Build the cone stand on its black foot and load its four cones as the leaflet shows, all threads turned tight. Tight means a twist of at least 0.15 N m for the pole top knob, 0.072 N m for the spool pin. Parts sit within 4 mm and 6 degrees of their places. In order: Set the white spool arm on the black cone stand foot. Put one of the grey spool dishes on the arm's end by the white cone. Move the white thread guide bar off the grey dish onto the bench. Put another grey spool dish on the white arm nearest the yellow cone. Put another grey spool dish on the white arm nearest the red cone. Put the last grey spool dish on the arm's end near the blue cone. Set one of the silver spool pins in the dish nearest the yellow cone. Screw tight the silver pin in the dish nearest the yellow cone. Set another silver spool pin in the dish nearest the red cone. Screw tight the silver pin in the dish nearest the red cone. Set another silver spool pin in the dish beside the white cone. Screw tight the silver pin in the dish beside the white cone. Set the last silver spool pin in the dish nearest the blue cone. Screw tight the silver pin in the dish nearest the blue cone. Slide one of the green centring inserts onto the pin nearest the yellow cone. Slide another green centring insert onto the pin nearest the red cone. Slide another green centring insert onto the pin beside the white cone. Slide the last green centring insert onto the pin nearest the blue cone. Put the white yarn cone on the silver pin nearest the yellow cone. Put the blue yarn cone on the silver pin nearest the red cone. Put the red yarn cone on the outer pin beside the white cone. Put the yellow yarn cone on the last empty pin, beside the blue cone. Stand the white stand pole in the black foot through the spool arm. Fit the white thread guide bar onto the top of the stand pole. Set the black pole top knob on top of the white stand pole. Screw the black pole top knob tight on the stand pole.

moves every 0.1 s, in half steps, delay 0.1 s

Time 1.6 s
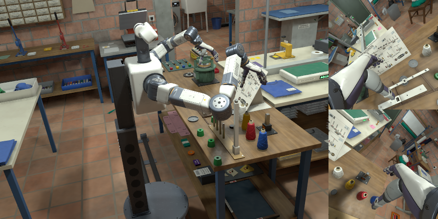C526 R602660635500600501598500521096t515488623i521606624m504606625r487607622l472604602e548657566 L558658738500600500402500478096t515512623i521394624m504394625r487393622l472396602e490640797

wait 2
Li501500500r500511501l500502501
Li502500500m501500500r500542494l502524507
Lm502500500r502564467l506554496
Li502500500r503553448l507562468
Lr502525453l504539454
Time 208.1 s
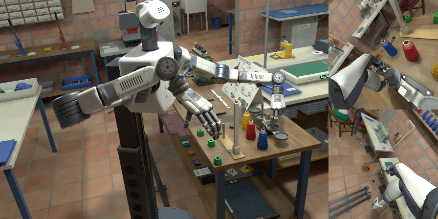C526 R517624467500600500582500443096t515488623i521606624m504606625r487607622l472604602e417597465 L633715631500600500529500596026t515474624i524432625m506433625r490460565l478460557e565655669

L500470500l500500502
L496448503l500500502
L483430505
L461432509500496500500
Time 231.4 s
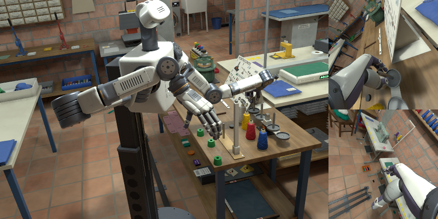C526 R517624467500600500582500443096t515488623i521606624m504606625r487607622l472604602e417596465 L620714688501600501547500412016t515469625i524438626m506438625r490460566l479461560e551677652

hold
hold
L500502500500504500500t500496500i500505500m500503500
L500500500500508500500t500495500i500506500m500504500
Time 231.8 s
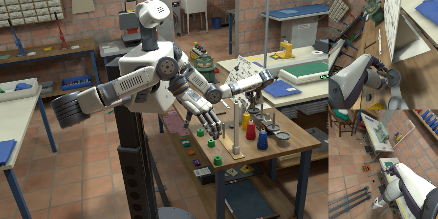C526 R517624467500600500582500443096t515488623i521606624m504606625r487607622l472604602e417596465 L620714688500600501547500412016t515469625i524438626m506438625r490460566l479461560e551676652

L500502500500508500500t500495500i500507500m500504500
L502500500500508500500t500500499i500507499m500505500
L502502500500508500500t500500499i500502499m500505500
L502502500500512500500
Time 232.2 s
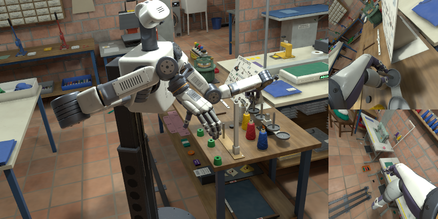C526 R517624467500600500582500443096t515488623i521606624m504606625r487607622l472604602e417596465 L621714688500600501542500409007t515466624i524444626m506443625r490460566l479461560e549677652

L500502498500518500500i499502499m501500500
L500500498500530500500t501493498i499506498m500502498r500500499l500500499
L500500498500560500500t501488497i498509498m500504498r500500497l500500497
L502500500500590500500m499505498
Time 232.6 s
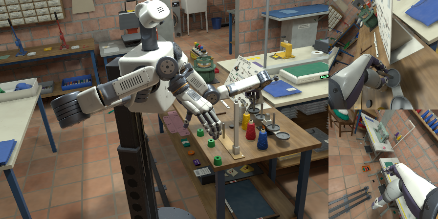C526 R517624467500600500582500443096t515488623i521606624m504606625r487607622l472604602e417596465 L621714688500600501527500404005t515465624i524444626m506445625r490460566l479461559e544681655

L500500500500610500500t500489497i498509497m500505498r500500497e407534570
L500500500500616500500t501488496i498510496m500506497r500500497l501500498
L498500500500614500500t501486495m500507496l501500498
L500500498500614500500i497510496r499500497l500500498
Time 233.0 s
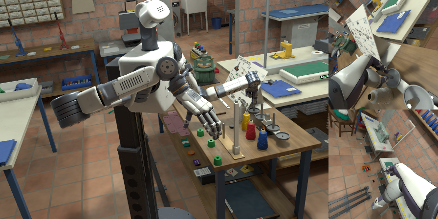C526 R517624467500600500582500443096t515488623i521606624m504606625r487607622l472604602e417596465 L621714688500600501466500406003t515464624i524445626m506445625r491460563l479460556e531685665

L500500498500614500500r499500497l500500498e432476604
L502500498498616500500l500500498
L500500498498614500500r500499497l500499498
L500500498498614500500
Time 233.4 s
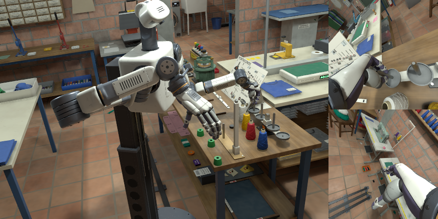C526 R517624467500600500582500443096t515488623i521606624m504606625r487607622l472604602e417596465 L621714688500600501406500465003t515464624i524445626m506445625r490460559l479460553e516679689

L499500496498612500500
L502500498498612500500r500499498l500499499e526438560
L502500498498610500500
L502498498498610498500
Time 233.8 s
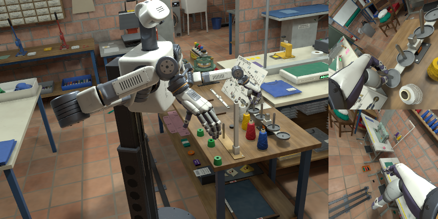C526 R517624467500600500582500443096t515488623i521606624m504606625r487607622l472604602e417596465 L620714688499600501408499539003t515464624i524445626m506446625r490459557l478459552e520667702

L502498498498610500500m500506497r500498499l500499499
L502498498500614500500
L502500498500616500500
L502500498500614500500
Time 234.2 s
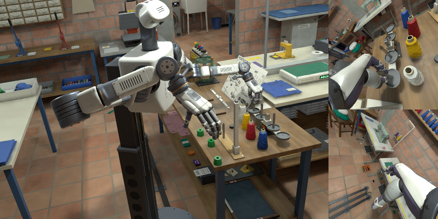C526 R517624467500600500582500443096t515488623i521606624m504606625r487607622l472604602e417596465 L621714688500600501459499591003t515464624i524445626m506446625r490457556l478458551e537659700

L499498496498580500500
L499496496498540500500
hold
hold
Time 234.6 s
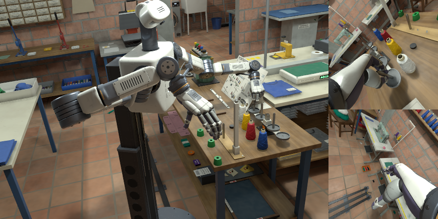C526 R517624467500600500582500443096t515488623i521606624m504606625r487607622l472604602e417596465 L621714688500600500504500600003t515464624i524445626m506446625r490457556l478458551e548655694

hold
Lt500487496i498509497m499505498
Lt500490497i499507498m500503499
L502502498t500488496i499508497m500504498
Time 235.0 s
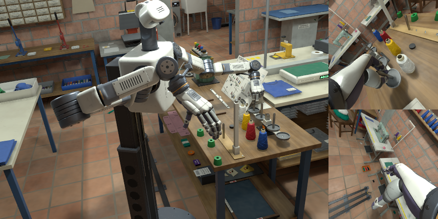C526 R517624467500600500582500443096t515488623i521606624m504606625r487607622l472604602e417596465 L621714688500600500504500600003t515465624i524446626m506446625r490457556l478458551e548655694

Lt501486495
Lt501484494i498508496m500505497
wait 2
L501500496i497508497
L501500496500498500500t501491497i498505498m499503498
L501500496500496500500t500498500i500501500m500501500
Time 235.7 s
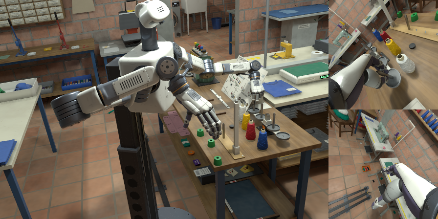C526 R517624467500600500582500443096t515488623i521606624m504606625r487607622l472604602e417596465 L621714688500600500504500600003t515464624i524446625m506446624r490457556l478458551e548655694

L502500498500490500500t500502500i501498500m500498500
L502500498500482500500t500503500i501496500m501496500
L500500498500462500500t500503500i500495500m500495500
L500502498502428500500
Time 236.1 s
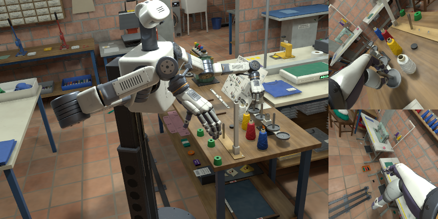C526 R517624467500600500582500443096t515488623i521606624m504606625r487607622l472604602e417596465 L621714688500600500495500600010t515469624i525443625m507443624r490457556l478458551e545656696

L498502500502400500500t500501499i500498500
L498500500500384500500e387538537
L498498500500384498500
L500498498500386498500t500498500i500497500m500498500r500501502l500501501e415550492
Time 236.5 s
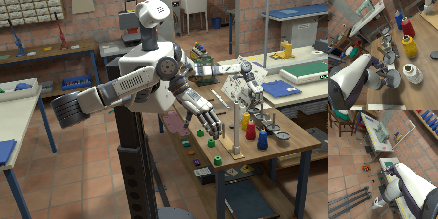C526 R517624467500600500582500443096t515488623i521606624m504606625r487607622l472604602e417596465 L621715688499600501435499576014t515470624i525441625m506441625r490457556l478458551e525663703

L502498500500388498500t500498501i499497500r500502506l501502505e435560467
L502500500500388498500m500498501r500502504l501503505
L502502500500388498500r500503504l500501504e478566435
L500502500500386500500m500499500r500502504l500500502
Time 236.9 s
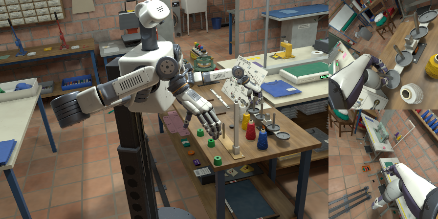C526 R517624466500600500582500443096t515488623i521606624m504606625r487607622l472604602e417596465 L621714688500600500401500511015t515468624i524438625m506439625r490459560l478460555e515675695

L500502500500384500500l500500502
L502500500502382502500t500501500
L502500498502382502500r500500502l500500502
L502500498500382502500
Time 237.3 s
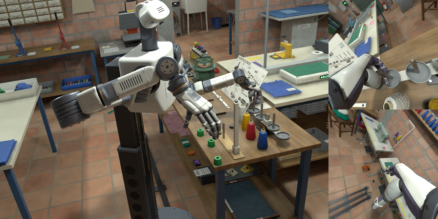C526 R517624467500600500582500443096t515488623i521606624m504606625r487607622l472604602e417596465 L621714688501600499421500438015t515468624i524438625m506438625r490461564l478460557e521685676

L502502498500382502500
L502502498500382502500r500499501l501501501
L502500498500384502500l501501501
L502500498501382504500e604452434
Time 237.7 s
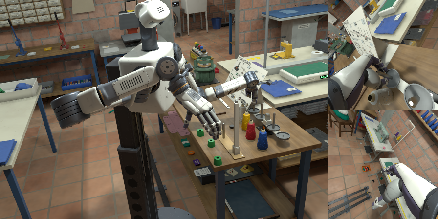C526 R517624467500600500582500443096t515488623i521606624m504606625r487607622l472604602e417596465 L621714688502600499489500401016t515469624i524438625m506438625r490460566l478461559e538684658

L501500496501392504500
L499498496501430504500
hold
hold
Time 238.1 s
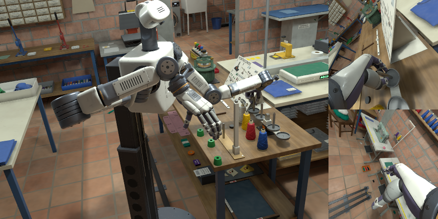C526 R517624466500600500582500443096t515488623i521606624m504606625r487607622l472604602e417597465 L621714688501600500545500411016t515469624i524438625m506438625r490460566l479461559e550677651

hold
L500500500500500500500
Lt500495500i500505500m500504500
L502500500500504500500
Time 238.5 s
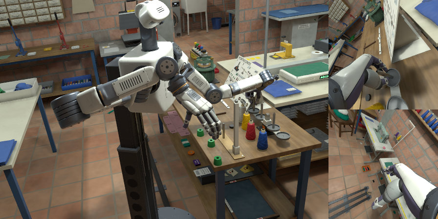C526 R517624467500600500582500443096t515488623i521606624m504606625r487607622l472604602e417597465 L621714688500600500547500412016t515469624i524438625m506438625r490460566l479461559e551676651

L500498500500508500500t500495500i500505500m500504500
L498498500500508500500t500495500i499505500m500504500
L498498500500508500500t500495500i499505500m500499500
L500498500500508500500t500499500i499501500m500501500
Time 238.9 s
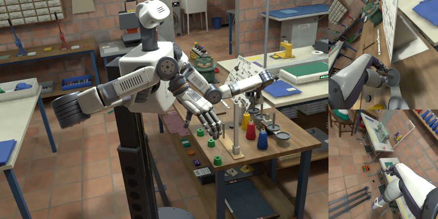C526 R517624467500600500582500443096t515488623i521606624m504606625r487607622l472604602e417597465 L621714688500600500543500410006t515464625i524443626m506442625r490460566l479461559e550677652

L500498500500512500500t500492497i499503498m500503498r500500499l500500499
L500500500500518500500t501487495i499506497m500507497r500500497l500500497
L498500500500532500500l501500497
L498500502500564500500r500500497
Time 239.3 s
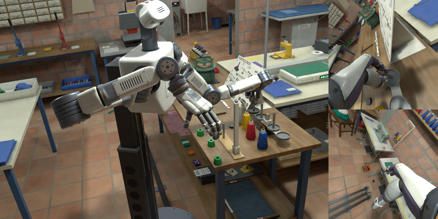C526 R517624467500600500582500443096t515488623i521606624m504606625r487607622l472604602e417597465 L621714688500600500536500407005t515463624i524444625m507442625r490460565l479461558e548679652

L498498502500592500500m499506498r500500497l501499497
L498498500500610500500t501486495i498507498m499507498e406534573
L500498500500614500500t501485494m499507497r500500497
L500500500500616500500t500483493i498508497m500508496r499500497l500500498
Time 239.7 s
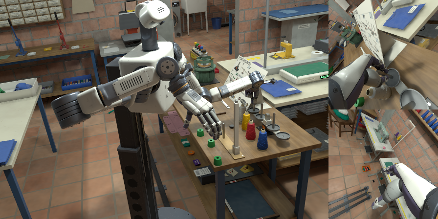C526 R517624466500600500582500443096t515488623i521606624m504606625r487607622l472604602e417597465 L621714688500600500483500401004t516463624i524444625m506443625r491460561l479460555e535685661

L500500500500616500500t500483494l500500498
L500498500500616498500t500484494r500499498l500500498
L500498500498616498500r500499498l500499498
L500498500498614500500
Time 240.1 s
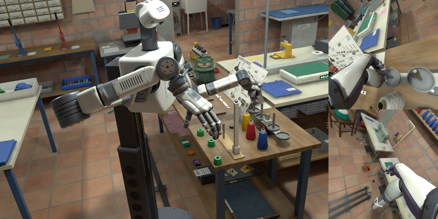C526 R517624467500600500582500443096t515488623i521606624m504606625r487607622l472604602e417596465 L620714688500600501414500450003t516462624i524445625m506443625r490460558l479460552e517683683

L500498500498614500500
L500498498498616500500r500499499l500499499
L502498498498616498500
L502498500498614498500e550444539
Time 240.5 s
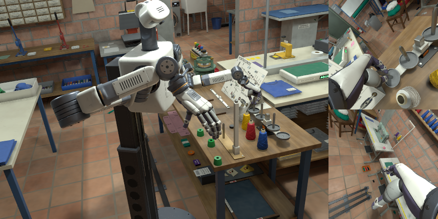C526 R517624467500600500582500443096t515488623i521606624m504606625r487607622l472604602e417596465 L620714688499600501403499524003t515463624i524445625m506443625r490459556l478459551e517669701

L502498498498614498500t500483494i499506498r499498500
L502498498498614500500
L502498498500616500500
L502498498500614500500
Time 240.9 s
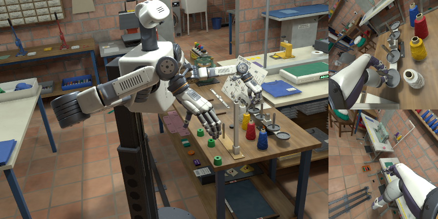C526 R517624467500600500582500443096t515488623i521606624m504606625r487607622l472604602e417596465 L620714689500600501447499585003t515463624i524446625m507443625r490457556l478458551e533661701

L501496496498606500500
L501496496498568500500
L499496496500530500500
L497500494
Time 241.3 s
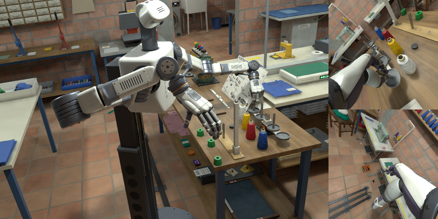C526 R517624467500600500582500443096t515488623i521606624m504606625r487607622l472604602e417596465 L621714689501600500502500600003t515463624i524446625m507443625r490457556l478458551e548655695

hold
hold
hold
L501502496500498502500t500488496i499504499m499505498
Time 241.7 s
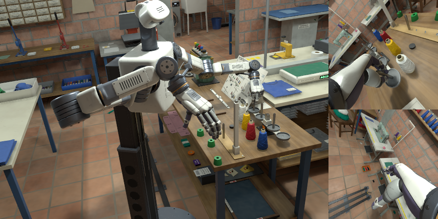C526 R517624467500600500582500443096t515488623i521606624m504606625r487607622l472604602e417596465 L620714688501600500503500600003t515463624i524446625m507443625r490457556l478458551e547655695

L501502496500492502500t500497500i500501500m500501500
L501500496500484500500t500502500i500498500m500498500
L501500496500470500500t500503500i500496500m501496500
L500502498500438500500t500503499i500494500m500495500
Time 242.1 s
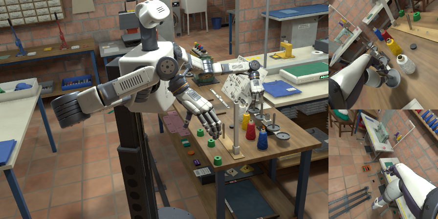C526 R517624467500600500582500443096t515488623i521606624m504606625r487607622l472604602e417596465 L621714688500600500496500600007t515466625i524445625m507442625r490457556l478458551e545656696

L500502500500406500500t500502499i500496500m500497500
L498500500500388500500
L498498500500384498500e395536526
L498498498500386498500i500498500r500501502l500501501
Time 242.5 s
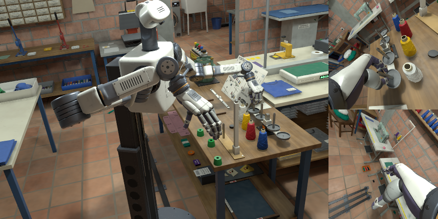C526 R517624467500600500582500443096t515488623i521606624m504606625r487607622l472604602e417596465 L621714688499600500440499580014t515469624i524440625m507439625r490457556l478458551e526663703

L500500498500390498500m500499500r500502503l500501503e428536495
L502500498500392500500r501503505l501502506
L502502500500390500500r500501506e470558451
L500500500500386500500i499499500l500501502
